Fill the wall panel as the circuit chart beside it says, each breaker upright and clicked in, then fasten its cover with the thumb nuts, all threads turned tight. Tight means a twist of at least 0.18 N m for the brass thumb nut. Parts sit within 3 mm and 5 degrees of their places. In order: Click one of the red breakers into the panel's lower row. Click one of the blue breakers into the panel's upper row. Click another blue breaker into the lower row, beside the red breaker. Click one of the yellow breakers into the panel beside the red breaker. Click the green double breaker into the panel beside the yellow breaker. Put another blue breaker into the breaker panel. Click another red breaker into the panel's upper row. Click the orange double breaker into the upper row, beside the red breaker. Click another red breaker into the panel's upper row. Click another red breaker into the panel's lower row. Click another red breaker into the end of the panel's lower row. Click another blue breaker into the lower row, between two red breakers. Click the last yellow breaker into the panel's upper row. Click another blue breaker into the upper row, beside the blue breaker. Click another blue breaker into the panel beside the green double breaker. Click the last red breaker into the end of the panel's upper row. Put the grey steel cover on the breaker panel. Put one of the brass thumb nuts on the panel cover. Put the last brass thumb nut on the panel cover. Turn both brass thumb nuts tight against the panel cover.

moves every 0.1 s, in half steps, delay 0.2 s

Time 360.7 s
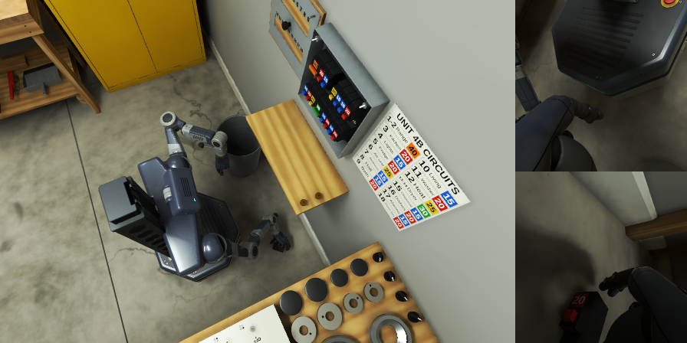C567 R552989326483586451594500466096t515491624i524602625m506602625r490540566l479540559e501899306 L461883427505592539503461592096t515513623i524399626m506394625r490460566l478461560e396834465

R500508500
R500504500
hold
hold
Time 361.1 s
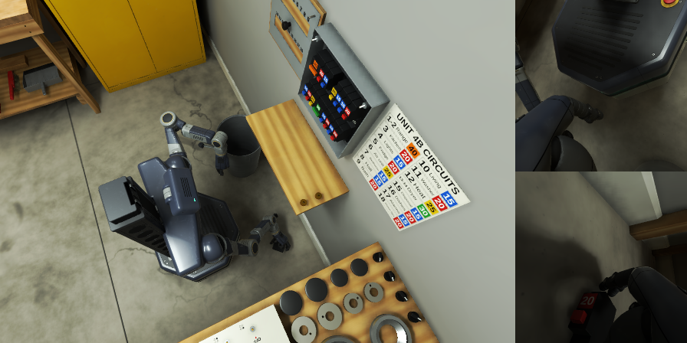C567 R553992326483586452594500466096t515491624i524602625m506602625r490540566l479540559e501898309 L461883427505592539503461592096t515513623i524399626m506394625r490460566l478461560e396834465

Rt500504500i500495500m500496500
Rt500505500i500494500m500495500
Rt500505500i500495500
Rt500505500i500495500m500495500
Rt500505500i500495500m500495500
Rt500505500i500495500m500495500
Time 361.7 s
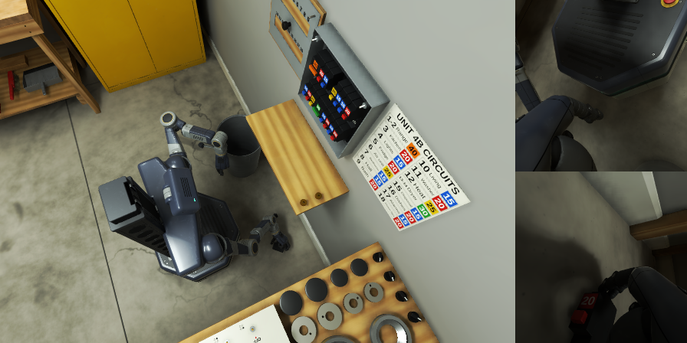C567 R553992326483586452594500466086t515496624i523596625m506598625r490540566l479540559e501898309 L461883427505592539503461592096t515513623i524399626m506394625r490460566l478461560e396834465

Rt500505500i500495500m500495500
Rt500505500i500495500m500495500
Rt500505500i500499500m500495500
Rt500500501m500495500
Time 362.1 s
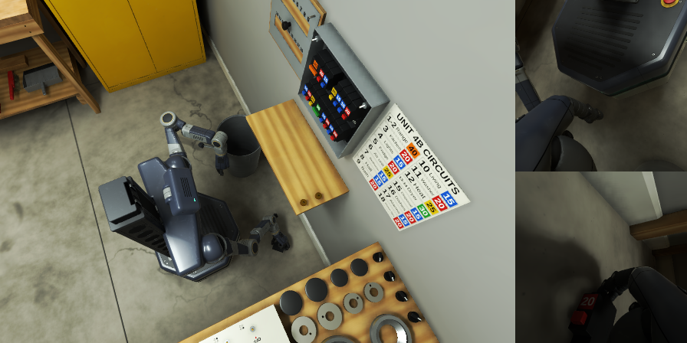C567 R553992326483586452594500467075t515502624i523591625m506592625r490540566l479540559e501898309 L461883427505592539503461592096t515513623i524399626m506394625r490460566l478461560e396834465

R500498500t500513500i500493500m500494499
Rt502540494i499479499m500482497r500501498l500500498
Rt505563480i498468496m500471493r500500497
Rt506567475i497464494m499467491l501500497
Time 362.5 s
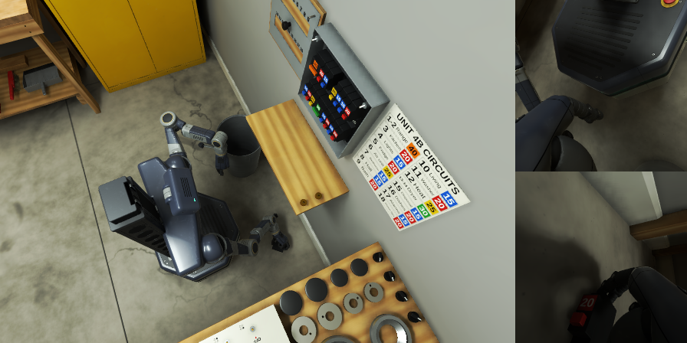C567 R553992326483586452594500467071t515503625i524589625m506589625r490540566l479540559e501898309 L461883427505592539503461592096t515513623i524399626m506394625r490460566l478461560e396834465

Rt507566474i497463493m499466490r500500497
Rm499465490r500500497l501501498
R500500500t507566473i498463493m500466490l500500498
Rr500500497l500500498
hold
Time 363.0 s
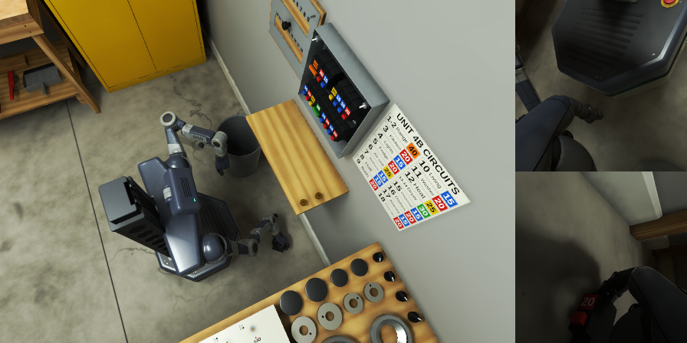C567 R553992326483586452594500467068t515505625i523588625m505588625r490540562l479540556e501898309 L461883427505592539503461592096t515513623i524399626m506394625r490460566l478461560e396834465

Rr500501497l500501498
hold
hold
R499498498r500501498l500501498
R499492498
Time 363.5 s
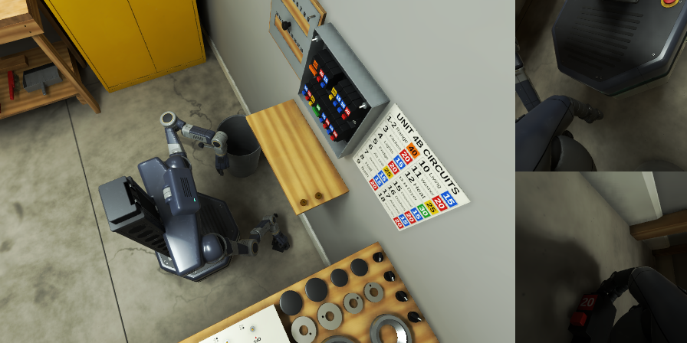C567 R553992326483586452594500467068t514505625i524588625m506588625r490541558l479541553e501898309 L461883427505592539503461592096t515513623i524399626m506394625r490460566l478461560e396834465

R500482500
R498464501t508566473r499501499
R493448505503498501500e498506452
R484434510509496501500
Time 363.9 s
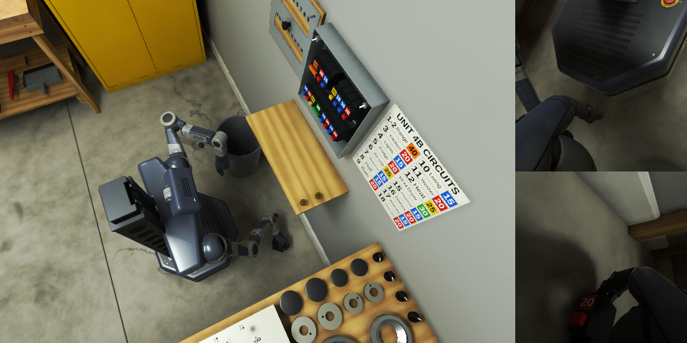C567 R552989327483586452594500467068t514505625i524588625m506588625r490541556l478542551e501899307 L461883427505592539503461592096t515513623i524399626m506394625r490460566l478461560e396834465

R477428512511496502500
R470422517515494501500
R465420523518492502500
R462420524518492502500e463512466
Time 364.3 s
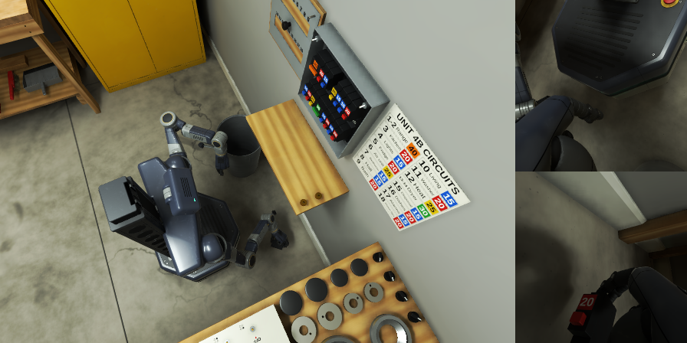C567 R549975329483589457595503469068t515505625i524588625m506588625r490542556l478542551e497901295 L461883427505592539503461592096t515513623i524399626m506394625r490460566l478461560e396834465

R462422524518492502500e467510473
R457428523518492502500e461512480
R452436521520492504500e453512487
R445446519520490504500e439514489
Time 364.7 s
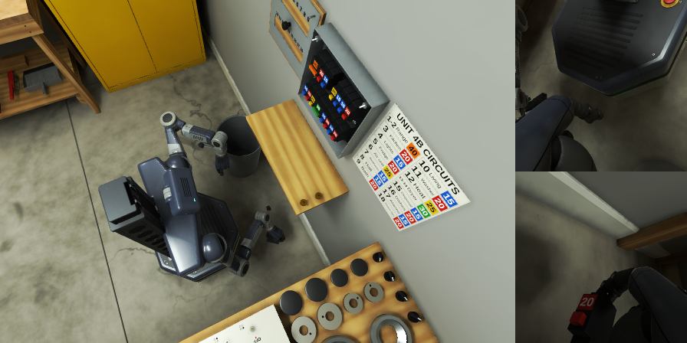C567 R540958335484594469597508476068t515505625i524588625m506588625r490542556l478542551e488904286 L461883427505592539503461592096t515513623i524399626m506394625r490460566l478461560e396834465

R439452519522490503500e433514491
R435456520522490503500e453506480
R435458520522490503500e483494464
R438464517522492503500e505488454
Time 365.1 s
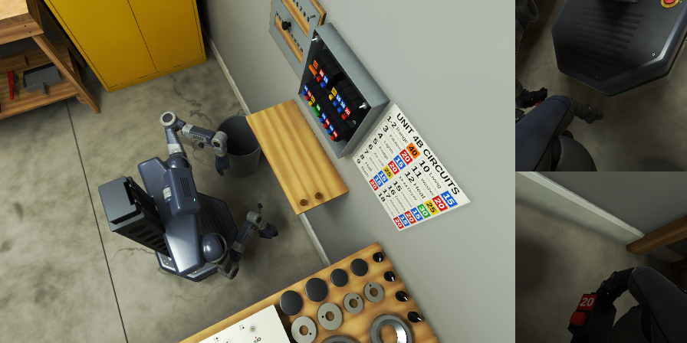C567 R527946340484597484598513485068t515505625i524588625m506588625r490542556l478542551e475907284 L461883427505592539503461592096t515513623i524399626m506394625r490460566l478461560e396834465

R441468514520492504500e522484454
R456476509514494504500e522486467
R472486505507496502500
R486494503
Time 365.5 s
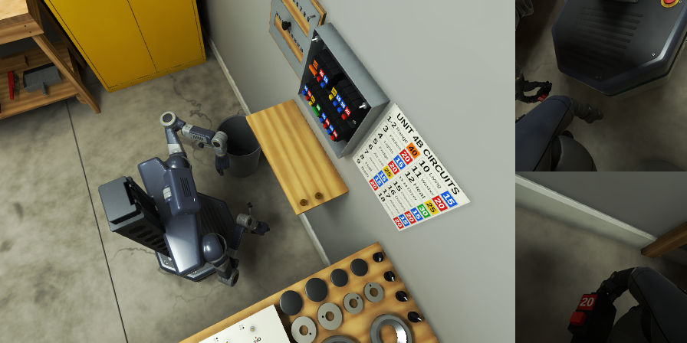C567 R514938344483599499598516495068t515505625i524588625m506588625r490542556l478542551e475905274 L461883427505592539503461592096t515513623i524399626m506394625r490460566l478461560e396834465

R498498501503500501500
hold
hold
R499498498
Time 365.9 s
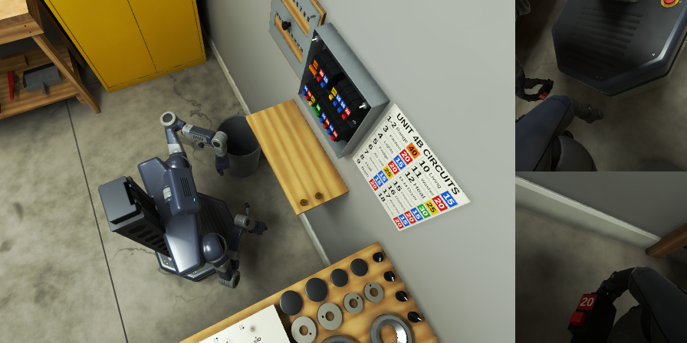C567 R512937345483598501598517496068t515505625i524588625m506588625r490542556l478542551e477904272 L461883427505592539503461592096t515513623i524399626m506394625r490460566l478461560e396834465

R499496498 L500496500
R500490500e499490503 L500490500e500492500
R498482501e499482503 L499482498e500482500
R500476500e500476500 L497478499e500476500
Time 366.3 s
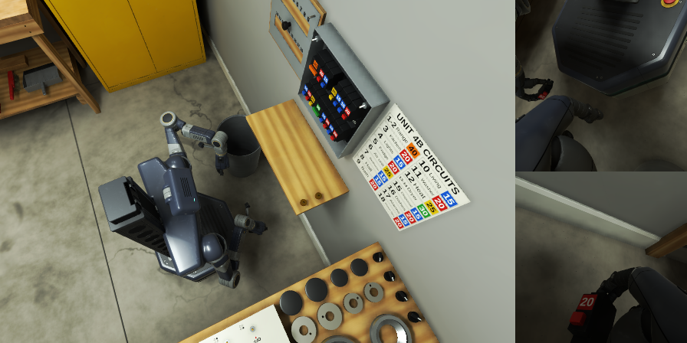C567 R512937345483598501598517496068t515505625i524588625m506588625r490542556l478542551e477904272 L461882427505592539503461592096t515513623i524399626m506394625r490460566l478461560e396834465

R499472498e500472500 L497472499e500472500
R499466498e500466500 L500464500e500466500
R500458500e499464503 L500458500e502462499
R500452500t509566473r500501500e498462505 L499454498e503460501
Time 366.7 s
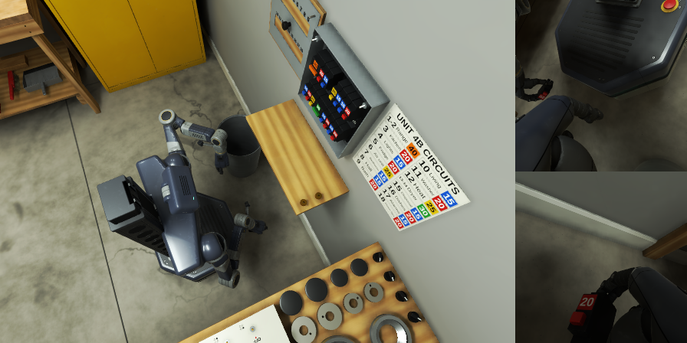C567 R512931345483598501598518496068t515505625i524588625m506588625r490542556l478542551e477899272 L461877427505592539503461592096t515513623i524399626m506394625r490460566l478461560e396829465

R500452500e498462505 L499452498e503458501
R500454500e499462504 L499454498e500458500
R499460498e501460502 L500460500e500460500
R499460498e500460500 L500460500e500462500
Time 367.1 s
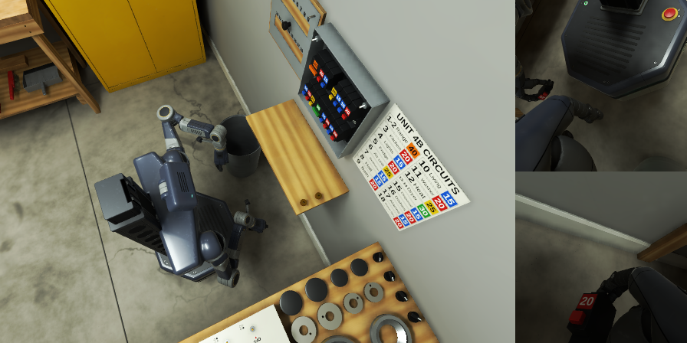C567 R512921345483598501598518496068t518505625i524588625m506588625r490543556l478542551e476891273 L461866427505592539503461592096t515513623i524399626m506394625r490460566l478461560e396820465

R499458498e501460502 L499460498e500462500
R500460500e501460502 L499462498e500462500
R500462500e501460502 L499462498e500462500
R500460500t504566473m499467491e501460502 L500458500e500460500
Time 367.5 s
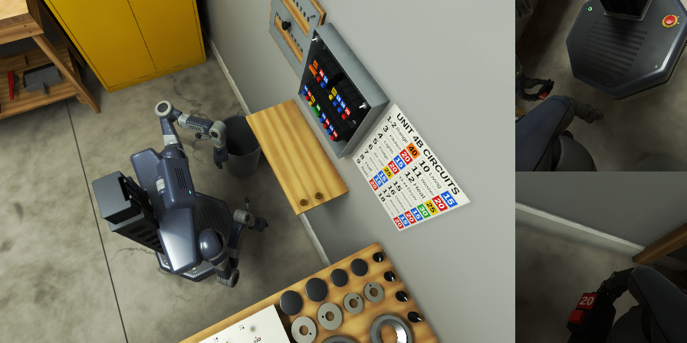C567 R512912345483598501598517496068t518505625i524588625m506588625r490543556l478542551e476882273 L461858427505592539503461592096t515513623i524399626m506394625r490460566l478461560e396811465

R499460498e500460500 L498460501e500460500
R499458498e499462503 L497458499e500460500
R499458498e499462503 L499460498e500462500
R500460500e501462502 L499460498e502462499
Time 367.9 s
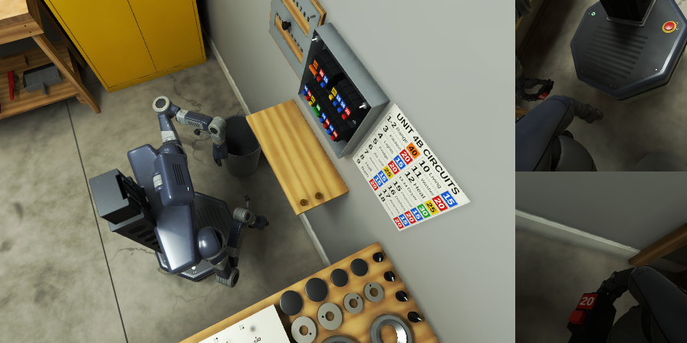C567 R512903345483598501598518496068t517505625i524588625m506588625r490543556l478542551e476873273 L461849427505592539503461592096t515513623i524399626m506394625r490460566l478461560e396802465

R500462500e501462502 L499462498e500462500
R499462498e501462502 L499462498e500462500
R499464498e500462500 L500464500e500464500
R499462498e500462500 L500464500e500464500
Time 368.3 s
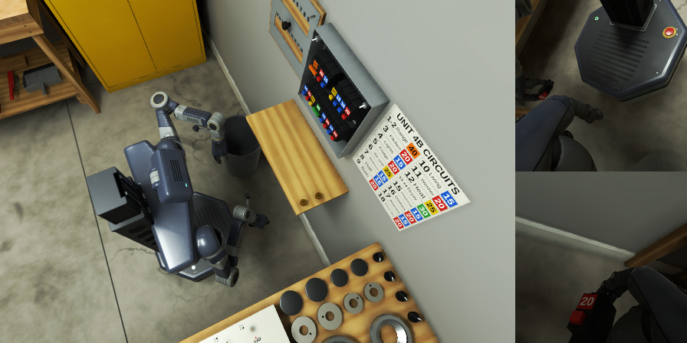C567 R512895345483598501598517496068t517505625i524588625m506588625r490543556l478542551e476865273 L461840427505592539503461592096t515513623i524399626m506394625r490460566l478461560e396794465

R500462500e501462502 L499462498e500464500
R500460500e501462502 L499460498e500462500
R497460499t504566473e499462503 L499460498e500462500
R497460499e498462501 L497460499e500462500
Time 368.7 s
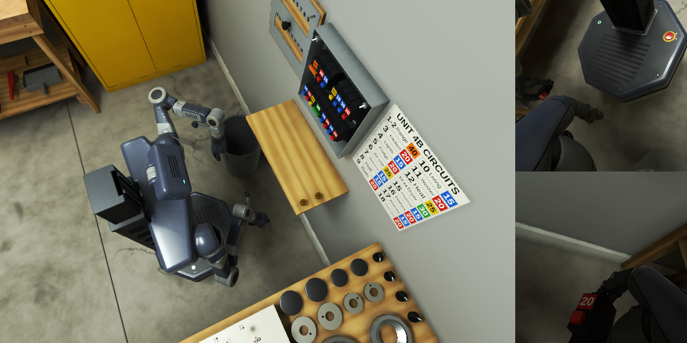C567 R512886345483598501598517496068t517505625i524588625m506588625r490543556l478542551e476856273 L461832427505592539503461592096t515513623i524399626m506394625r490460566l478461560e396785465

R499460498e501460502 L497460499e500462500
R500460500e501460502 L499460498e500462500
R500462500e500460500 L500462500e500462500
R499458498e501460502 L500460500e500460500
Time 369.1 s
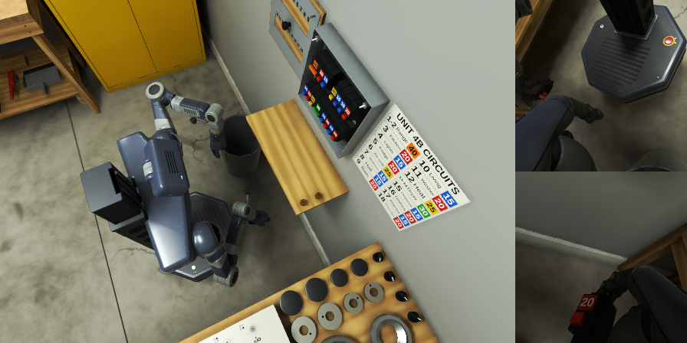C567 R512878345483598501598517496068t514505625i524588625m506588625r490543556l478542551e476848273 L461823427505592539503461592096t515513623i524399626m506394625r490460566l478461560e396777465

R499458498e501460502 L499458498e500460500
R499458498e499460503 L499458498e502460499
R499462498e498460501 L499460498e500460500
R499460498e501460502 L499460498e500460500
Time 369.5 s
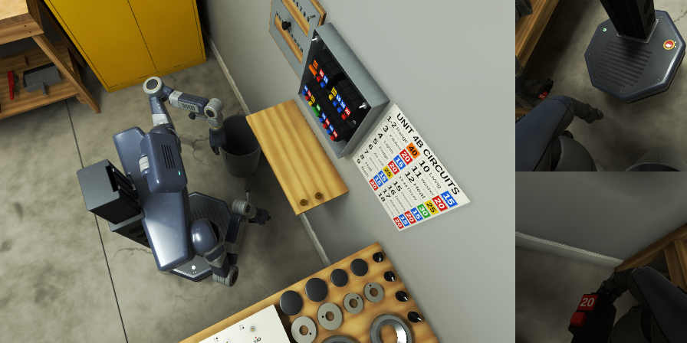C567 R512869345483598501598517496068t514505625i524588625m506588625r490543556l478542551e476839273 L461814427505592539503461592096t515513623i524399626m506394625r490460566l478461560e396768465

R500458500e501462502 L497460499e500460500
R500458500e501462502 L497460499e500462500
R497460499e501462502 L499460498e500462500
R499462498e500462500 L499462498e502464499
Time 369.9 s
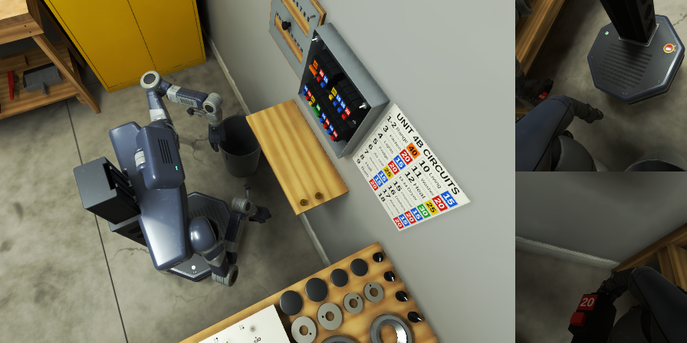C567 R512860345483598501598517496068t514505625i524588625m506588625r490543556l478542551e476830273 L461806427505592539503461592096t515513623i524399626m506394625r490460566l478461560e396759465

R499462498e498462501 L499460498e502462499
R499462498e498462501 L499460498e500462500
R499462498e501462502 L499462498e500462500
R499462498e501462502 L499464498e500464500
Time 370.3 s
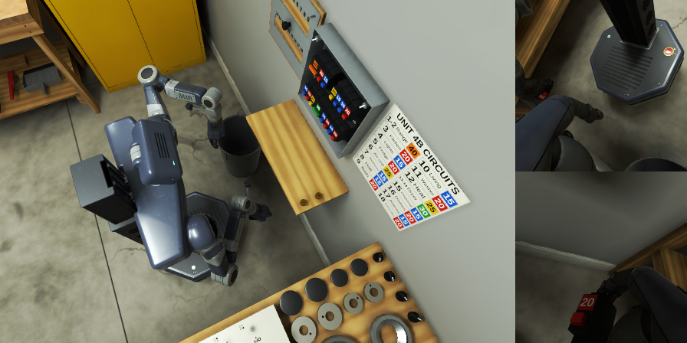C567 R512852345483598501598518496068t514505625i524588625m506588625r490543556l478542551e476821273 L461797427505592539503461592096t515513623i524399626m506394625r490460566l478461560e396751465

R499462498e501462502 L497462499e500462500
R498462501e501462502 L497462499e500462500
R500464500e500460500 L499466498e500464500
R499470498e501458496 L499472498e500466500
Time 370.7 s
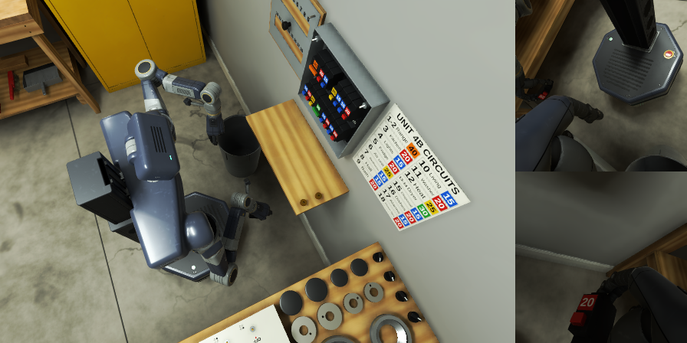C567 R512843345483598501598517496068t514505625i524588625m506588625r490543556l478542551e476813272 L461789427505592539503461592096t515513623i524399626m506394625r490460566l478461560e396742465

R499478498e501468497 L499478498e500474500
R499484498t508566473e500482500 L499484498e500484500
Re501494502 L499490498
hold
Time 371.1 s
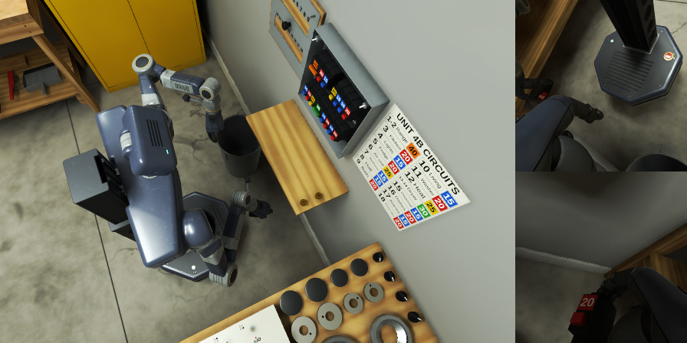C567 R512838345483598501598517496068t514505625i524588625m506588625r490543556l478542551e477805272 L461784427505592539503461592096t515513623i524399626m506394625r490460566l478461560e396735465

hold
R497496499
hold
hold
R499496498 L497496499
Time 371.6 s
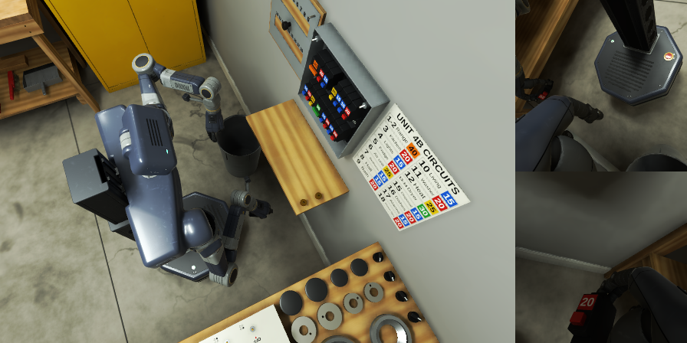C567 R512837345483598501598517496068t515505625i524588625m506588625r490543556l478542551e477804272 L461783427505592539503461592096t515513623i524399626m506394625r490460566l478461560e396734465

R499492498e499492503 L497490499e500492500
R500484500e499484503 L499482498e500484500
R500474500e499474503 L499476498e503476501
R499466498e501468502 L499468498e502468499
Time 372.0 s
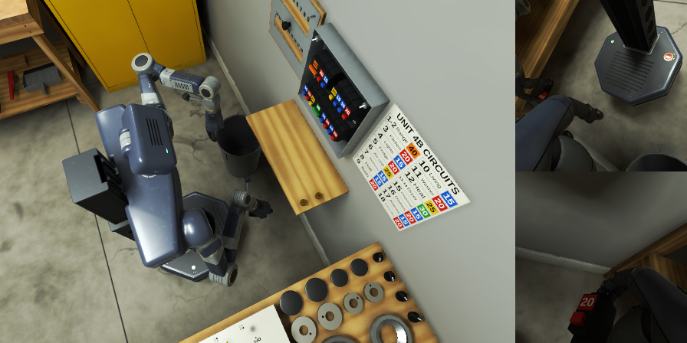C567 R512836345483598501598518496068t515505625i524588625m506588625r490543556l478542551e477803272 L461781427505592539503461592096t515513623i524399626m506394625r490460566l478461560e395734465

R499460498e501464502 L499460498e500462500
R499454498e499464504 L499452498e502458499
R497448499e496464508 L499450498e503458501
R497454499e498462505 L497456499e502460499
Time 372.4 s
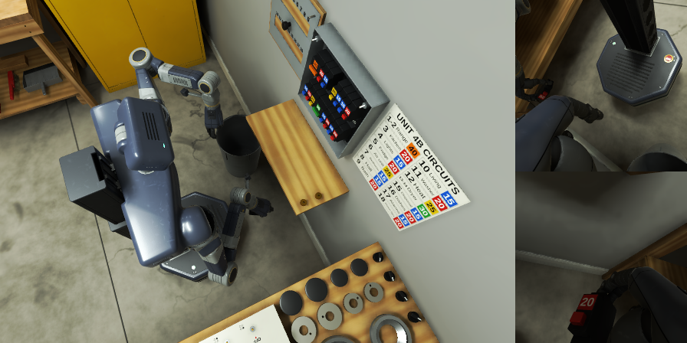C567 R512828345483598501598517496068t515505625i524588625m506588625r490543556l478542551e477797272 L461774427505592539503461592096t515513623i524399626m506394625r490460566l478461560e396727465

R499460498e501460502 L497460499e500462500
R499462498e500460500 L499460498e500462500
R499460498e501460502 L499460498e502460499
R499458498e499462503 L499458498e500460500
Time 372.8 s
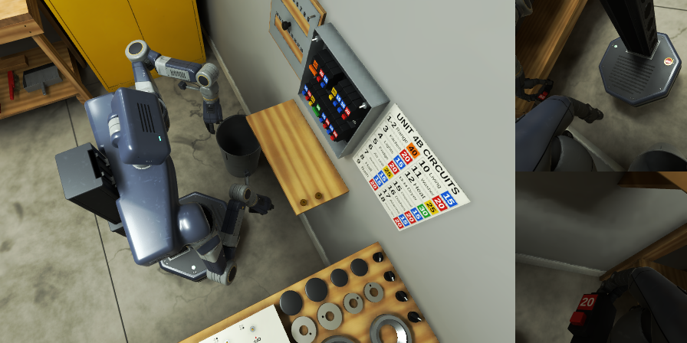C567 R512818345483598501598517496068t515505625i524588625m506588625r490543556l478542551e476788273 L461764427505592539503461592096t515513623i524399626m506394625r490460566l478461560e396718465

R499458498e501462502 L497460499e500462500
R499460498e501462502 L497462499e500462500
R499462498e500462500 L499464498e502462499
R499462498e500462500 L499462498e503462501
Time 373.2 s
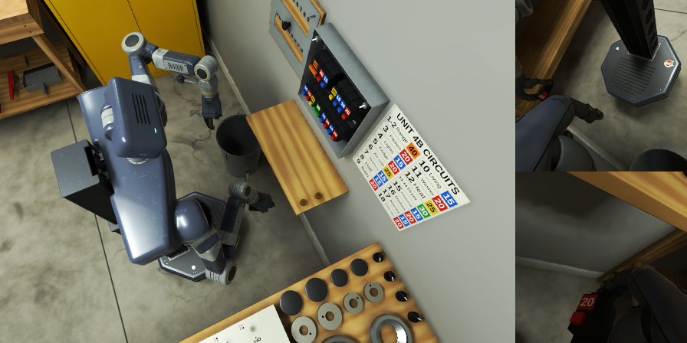C567 R512810345483598501598517496068t515505625i524588625m506588625r490543556l478542551e476780273 L461755428505592539503461592096t515513623i524399626m506394625r490460566l478461560e396709465

R499462498e500462500 L499462498e502462499
R499462498e499462503 L499462498e500462500
R497458499e499462503 L497458499e500462500
R497458499e499460503 L497458499e500462500
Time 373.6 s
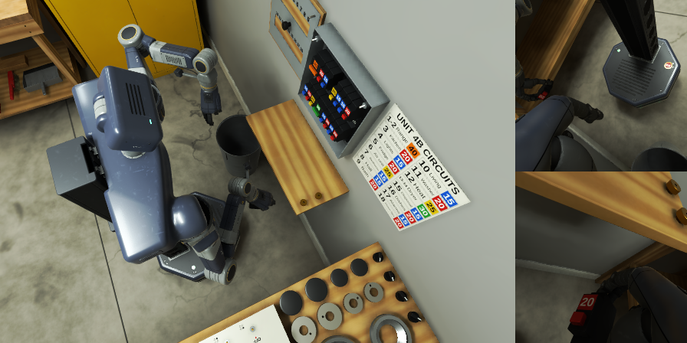C567 R512801345483598501598517496068t515505625i524588625m506588625r490543556l478542551e477771273 L461747427505592539503461592096t515513623i524399626m506394625r490460566l478461560e396700465

R499458498e501460502 L499456496e503460501
R499460498e501460502 L499460496e503460501
R499462498e500460500 L499462498e500460500
R499460498e500460500 L499460498e500460500
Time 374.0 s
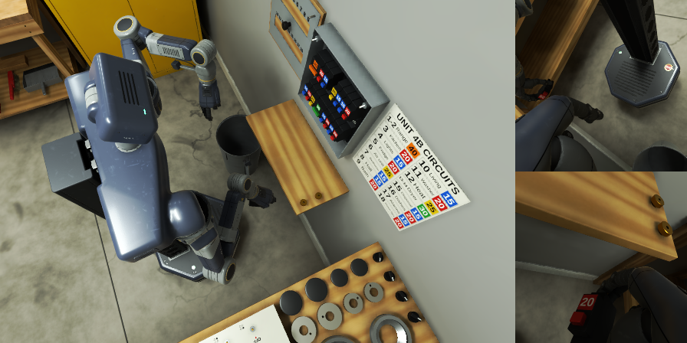C567 R512792345483598501598517496068t515505625i524588625m506588625r490543556l478542551e476762273 L461738427505592539503461592096t515513623i524399626m506394625r490460566l478461560e396692465

R499458498e499460503 L497458499e500460500
R497458499e499460503 L497458499e500460500
R497458499e501460502 L499458498e502460499
R499460498e500460500 L499460498e503460501
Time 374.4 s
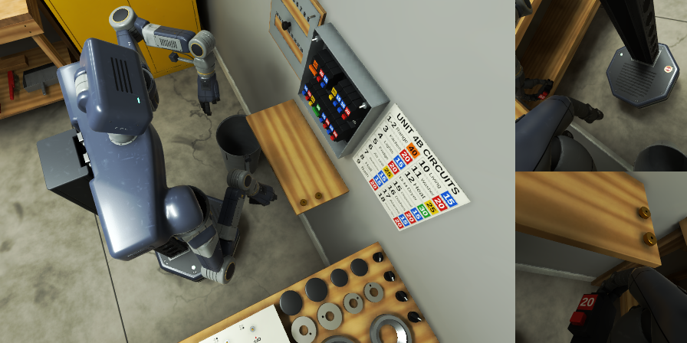C567 R512783345483598501598517496068t515505625i524588625m506588625r490543556l478542551e476753273 L461729428505592539503461592096t515513623i524399626m506394625r490460566l478461560e396683465

R499458496e498460501 L499458498e502460499
R499460496e500460500 L499460496e500462500
R499460498e501462502 L497460497e500462500
R499460498t509566473i497463493e499462503 L497462499e500462500
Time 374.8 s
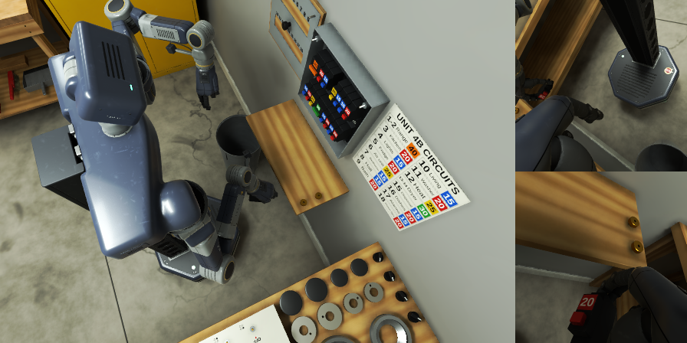C567 R512775345483598501598517496068t515505625i524588625m506588625r490543556l478542551e476744273 L461720428505592539503461592096t515513623i524399626m506394625r490460566l478461560e396674465

R497464499e500460500 L499464498e500462500
R497472499e503458497 L499472498e500466500
R499480498e501468497 L499480496e500476500
R499488498e500486500 L499488496e500486500
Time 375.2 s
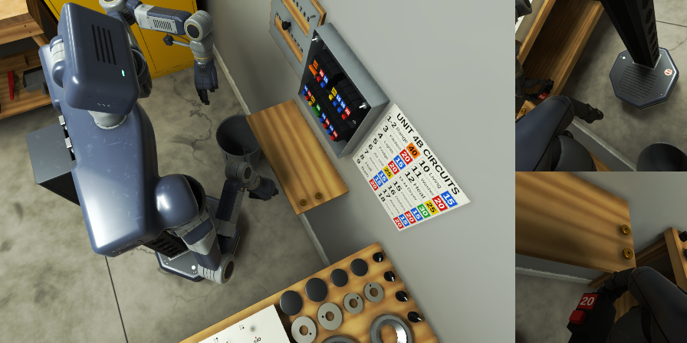C567 R512767345483598501598517496068t518505625i523588625m506588625r490543556l478542551e476736272 L461712428505592539503461592096t515513623i524399626m506394625r490460566l478461560e396665465

Re501498502
Rt504566473m500468491
hold
hold
R504496501506496500500t503566473 L501500515508506497500t500492502i500505500m500508500
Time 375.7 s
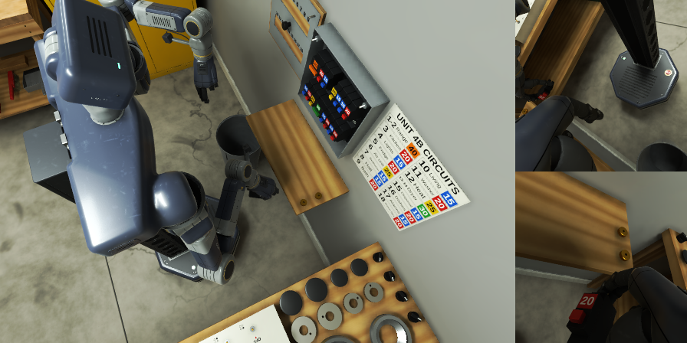C567 R512765345483598501598517496068t519505625i523588625m506587625r490543556l478542551e477731272 L461711427505592539503461592096t515513623i524399626m506394625r490460566l478461560e396662465

R513496506513494502500 L504506537517510494500t500488502i500509500m500512500
R521494512524490502500 L509510563528516490500t500487501m500512500
R529494517533484503500 L516510583538524487500t500488500m500512500e485490494
R532492519537482504500 L522504594544526487500t500490499i500505498m500512500e483482495
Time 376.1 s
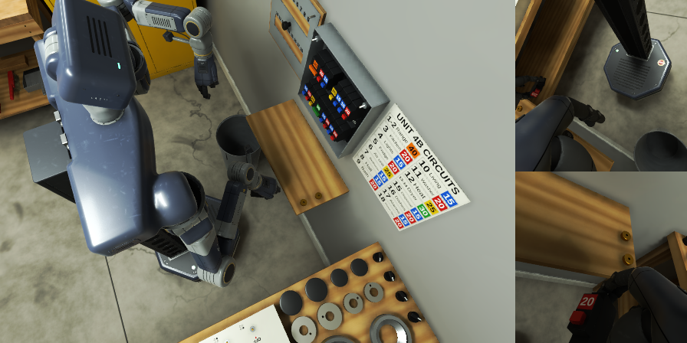C567 R514765347481598507598519501068t516505625i523588625m506588625r490543556l478542551e477730270 L462712434510588547507453588084t515504625i523407627m506403625r490460566l478461560e395661465

R534492520539482503500 L527498596546526486500t500489500i500509499m500512500e483486495
R534494520539482503500 L535492594545528484500t500488500i500511500m500512500e485490494
R534494520539482503500 L544486589543530485500t500494500i500508500m500503500e489494498
R535494522539482503500 L555482580541534484500t501485499i500508500m500507499r500500499l501500499e497496499
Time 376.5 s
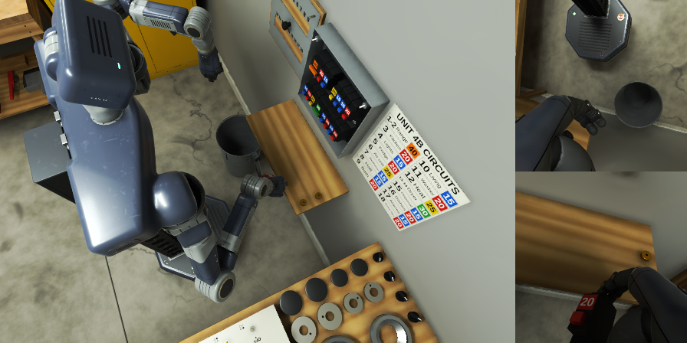C567 R521763352476592531596519519068t516505625i523588625m506588625r490543556l478542551e477726260 L469712456529567568515426566060t515491624i523415625m506417625r490460566l478461560e391659463

R537494521539484503500 L565480573540536482500t500499500i500503500m500503500r500500501l501500500e498502501
R537494521540484505500e543468477 L576476560535536479500t500498500i500504500m500504500r500500501e508510504
R535494522540482505500e553464482 L586474546531538479500t501480495i499512498m500511497r500500499l500500499e513514506
R537494521537484504500t505566473e533490503 L590476534527540480500t499500500i500502500m500501500r499500500l500500501
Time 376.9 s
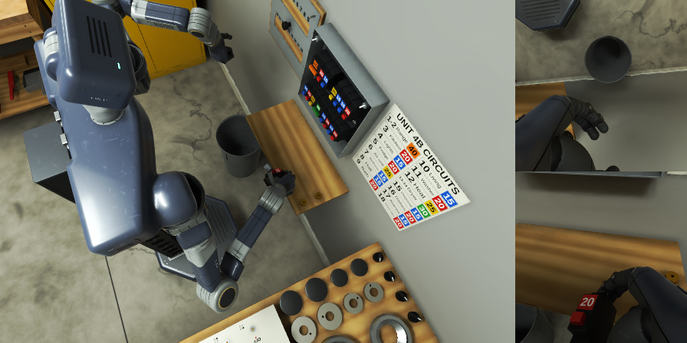C567 R529762358467579552592514537068t516505625i523588625m506588625r490543556l478542551e479721254 L483707474554539574518408536042t516481624i523423625m506424625r490460566l479461559e390658463

R539496520537486502500e508520529 L593476525523540479500r499500500l500500501
R535500522534486501500e497536546 L594474516522542478500r500500501l500500501
R530504519528486503500 L592472510520542478500t500505501
R522516516520492502500 L573478504515534482500
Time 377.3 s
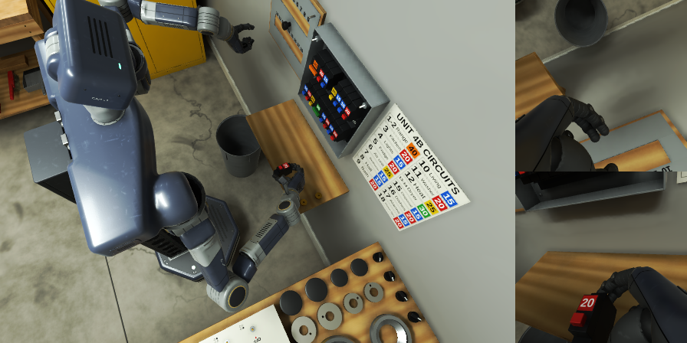C567 R537761364458561567586504550068t513505625i523587625m506588625r490543556l478542551e486719255 L504701481578516560510401513038t515479624i523426625m506426625r489460566l479461560e394662464

R517528511511496500500 L551482499512524487500
R513534506 L525490498
R514534504 L507494495501504497500
R510528503
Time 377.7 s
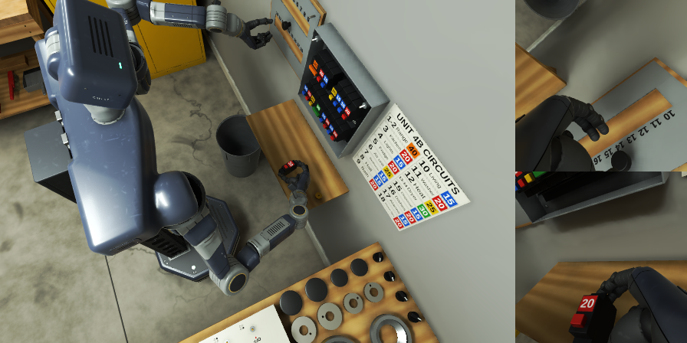C567 R542765368453552571583499556068t512505625i523587625m506588625r490543556l478542551e487725265 L519696482591501542501400500041t515482625i523425625m506425625r490460566l479461560e398665465

R505522502 L497498497
R502518499t510566473
R501512497
R497508499
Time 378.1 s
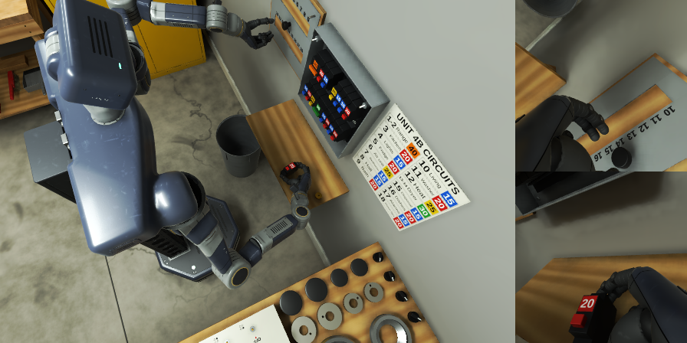C567 R544772368453552571583499556068t512505625i523587625m506588625r490543556l478542551e488727270 L519696481591500541500400500041t515482625i523425625m506425625r490460566l479461560e399665465

R497504499
hold
hold
R497502499t503541492i499480498m500481497
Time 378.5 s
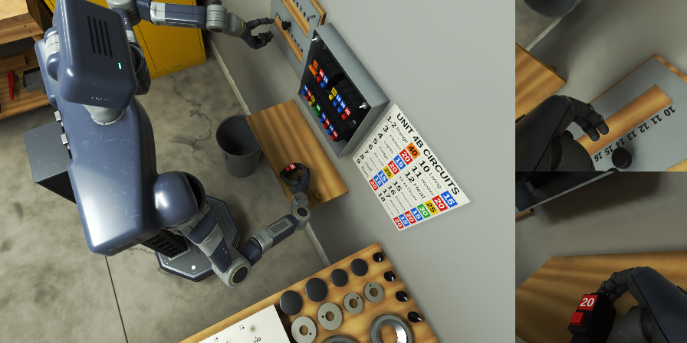C567 R544773368453552571583499556068t515505625i523587625m506588625r490543556l478542551e488728271 L519696481591500541500400500041t515482625i523425625m506425625r490460566l479461560e399665465

Rt500504500i500498500m500498500
Rt499498500i500501500m500501500
Rt499497500i500502500m500502500
Rt499497500i500503500m500503500
R499498498499500498500t499494499i500507500m500507500r500499502l500499501
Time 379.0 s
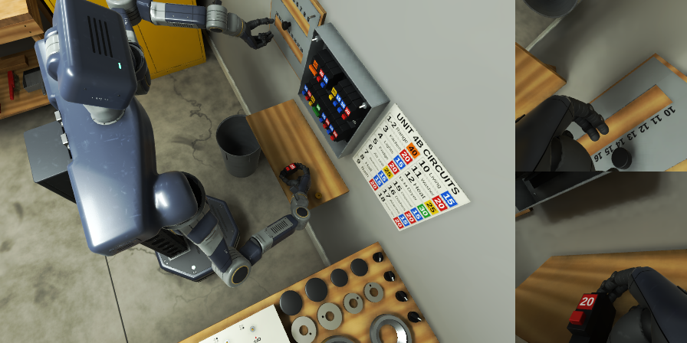C567 R544774368453552571583499556072t516502625i524589625m506589626r490543556l478542551e488728271 L520696481591501541500400500041t515482625i523425625m506425625r490460566l479461560e399665465

R499496498496502495500t499488498i500511500m500514499r500500504l500498504e507492491
R500494500491502493500i500510500m500514500r500499504l501497504e512488485
R498494501482500489500t500494500i500508499m500509500r500498507l501499505
R496494501474500486500t500499501i500502500m500501500
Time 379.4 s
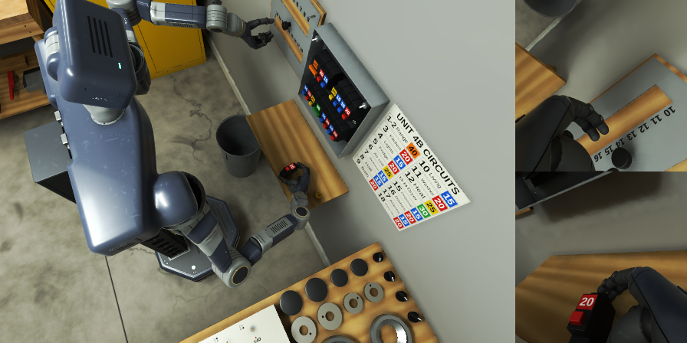C567 R544774369454554571583498555086t515496624i524597625m506596626r490542558l478541552e488727270 L519696481591501541500400500041t515482625i523425625m506425625r490460566l479461560e399665465

R494494502471500483500t500502501m500497499r500499505l500500503
R494494502470500481500i500498501m500497500
R495492504472500480500m500499500l500500502
R494492506473502482500i500499500
